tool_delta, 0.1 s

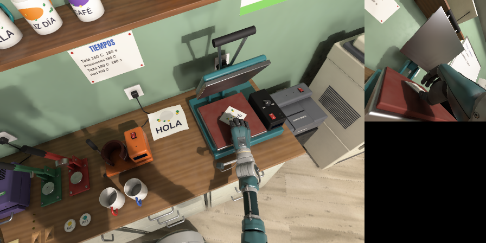R 128 823 459, -5 55 83, -3 -83 55, 16, tips 15 31 124, 22 62 126, 4 62 125, -13 62 121, -28 64 109. Camera 951, -10 85 52, 99 12 0

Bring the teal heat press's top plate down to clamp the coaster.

R500493476500500500499t500500500i499500499m500500500r500500500l500500500
